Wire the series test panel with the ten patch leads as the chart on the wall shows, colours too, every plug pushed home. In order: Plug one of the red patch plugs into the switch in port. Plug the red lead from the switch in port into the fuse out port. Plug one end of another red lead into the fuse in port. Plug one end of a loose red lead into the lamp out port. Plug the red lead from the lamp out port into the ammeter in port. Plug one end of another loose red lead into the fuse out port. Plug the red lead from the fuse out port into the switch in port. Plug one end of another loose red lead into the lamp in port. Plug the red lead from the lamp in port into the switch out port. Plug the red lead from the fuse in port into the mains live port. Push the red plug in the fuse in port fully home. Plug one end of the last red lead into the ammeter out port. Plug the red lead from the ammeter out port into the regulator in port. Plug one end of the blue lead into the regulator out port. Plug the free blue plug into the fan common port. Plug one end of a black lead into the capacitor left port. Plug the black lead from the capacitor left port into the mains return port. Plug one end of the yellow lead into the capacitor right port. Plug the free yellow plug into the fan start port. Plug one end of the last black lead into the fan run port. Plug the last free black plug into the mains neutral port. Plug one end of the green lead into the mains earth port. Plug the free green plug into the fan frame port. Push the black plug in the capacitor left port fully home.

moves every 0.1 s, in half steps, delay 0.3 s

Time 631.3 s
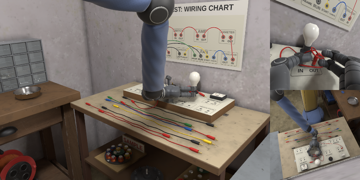C519 R572610551586515548551476417016t500483657i515524660m485519659e517499438

Rt500500501i500500501m500499500
R497496500t500497502i500503502m500502501
Rt500496502i500503502m500502502
Rt500497502
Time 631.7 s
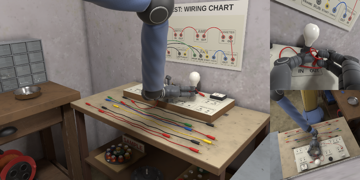C519 R572610551586515548551476417006t500488656i515516657m485516658e517499438

Ri500501501
hold
R499496498504500502500
R499496498509496505500
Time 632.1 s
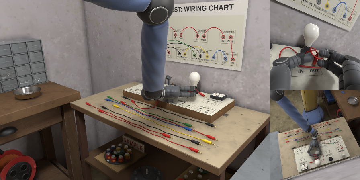C519 R572610551586515548551476417011t500484658i515519659m485517659e517499438

R500496497512494505500
R500496497514494507500
R500498497514494507500
R500498497514494507500
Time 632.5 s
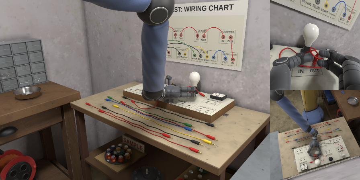C519 R572610551585515550553481417012t500484658i515519660m485517660e517498437

R500498497514494507500
R500498497514494507500
R500496497512494505500
hold
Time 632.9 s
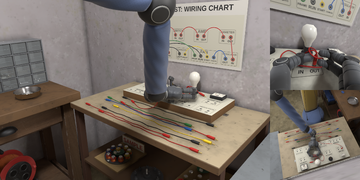C519 R573610551582515556557493418012t500484658i515519660m485517660e518499436

R497496497500500500500
hold
R497496500
hold
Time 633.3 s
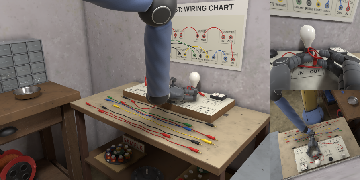C519 R573610551580514559559500420012t500484658i515519660m485517660e518499435

hold
hold
hold
Rt500501500i500499500
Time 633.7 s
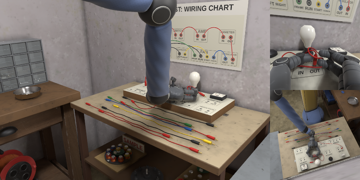C519 R573610551580514558559500419012t500484658i515519660m485517660e518499435

Rt500503498i500497499m500498499
Rt500506497i500495498m500496498
Rt500507496i500494497m500494497
Ri500496498m500495498
Ri500497499
Rt500507497i500496499m500494498
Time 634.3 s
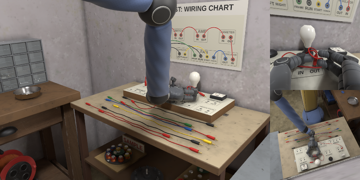C519 R573610551580514558559500419006t500487657i515515658m485516659e518499435

Rt500509496i500494498m500492497
Rt500510495i500494497m500491496
Ri500493497
Rt500510494m500490496
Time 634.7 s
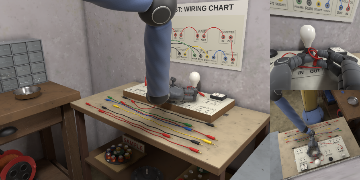C519 R573610551580514558559500419004t500488657i515515658m485515659e518499435

R497496500499500498500t500513492i500491495m500488494
R497496503494500492500t500514492i500489495m500487494
R494496505488500489500t500514491
R494496505491500492500m500487494
Rt500514491i500489494
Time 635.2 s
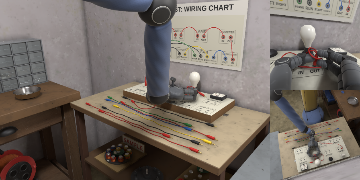C519 R573610551580514558559496419003t500489657i515514658m485515659e518499436

R496496501
hold
hold
R496502501
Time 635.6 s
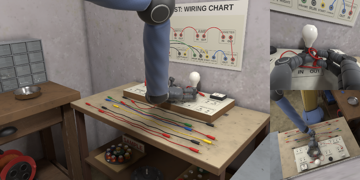C519 R573610551581513558559491420003t500489657i515514659m485515659e517499437

R496508501501500502500
R497512500
R497514500
R496516501
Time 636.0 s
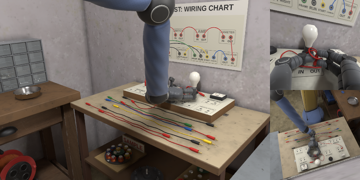C519 R573611551581514557559491420003t500489657i515514659m485515659e517499437

R497516500
R497510500
hold
R497504500
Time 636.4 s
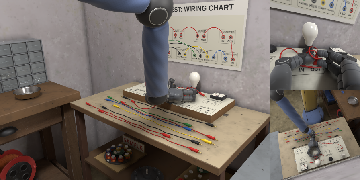C519 R573612551581514558559492420003t500489657i515514659m485515659e516501438

R497498500
R497496500
hold
hold
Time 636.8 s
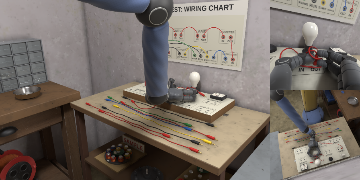C519 R573612551581514558559491420003t500489657i515514659m485515659e517500437

Rt500512493i500490495m500488494
R497494500t500504497i500495498m500493497
R496494498t500488501i500508501m500507500
R493496498t500492501i500504501m500503500
R481494490t500483503i500513501m500512501
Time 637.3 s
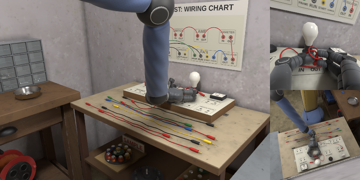C519 R573612551581514558559491420003t500489657i515514659m485515659e517500437

R472490482t500494501i500504501m500504501
R468484477497498505500t500490501i500510501m500510501
R469480476493496514500t500499499i500501500m500502500
R477470472488492520500t500491500i500509500m500510500
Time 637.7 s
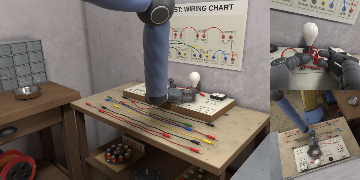C519 R570612550580514558559492420022t500477659i515522660m485521660e517498437

R484456474485490526500t500499500i500501500m500502500
R492446475482490531500t500491502i500509502m500510502
R499444477480488532500t500498501i500502500m500503500
R505446481482488531500t500493503i500510506m500511507
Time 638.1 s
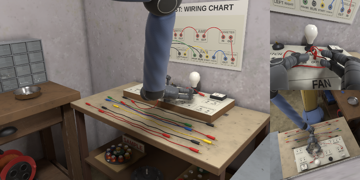C519 R565608545577524559562493422032t500472659i515526660m485527660e523490429

R506456485483490530500t500492508i500508508m500508508
R502474490488494520500
Ri500503503m500502503
hold
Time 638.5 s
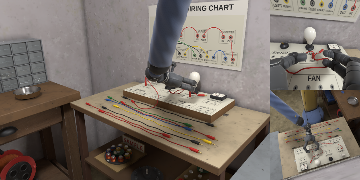C519 R564597540563550560570498428049t500464661i515535664m485536664e533475403

Rt500497501
R499494498t500500499
hold
hold
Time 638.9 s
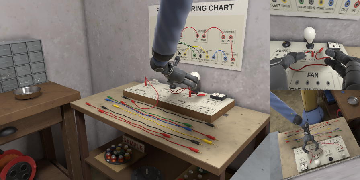C519 R565596539558556559571500430060t500458668i515540669m485541669e533473401

hold
hold
R505494491502504506500t500499503i500502503m500502503
R513492478506508516500t500497506i500505507m500504507
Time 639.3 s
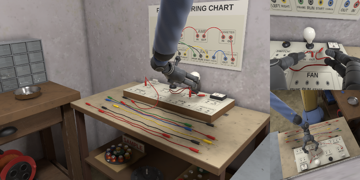C519 R565595539558556559571500430060t500458667i515540669m485541669e533473401

R519492463509514526500t500497506
R524494451514520535500m500503505
R527498446513528544500t500497504i500503503m500503504
R531502443511532548500t500497503i500502502e501502457
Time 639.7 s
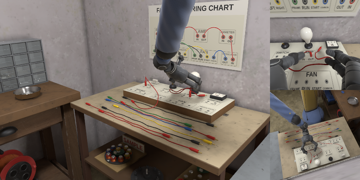C519 R567595536556559558567508426066t500456671i515544674m485544674e534473397

R530504446509536548500t500494502i500504502m500504501e500500466
R532506445506540547500t500496501e499502474
R529506444503540547500t500495501i500504501m500505500e500500484
R532504445502544546500t500496500i500504500
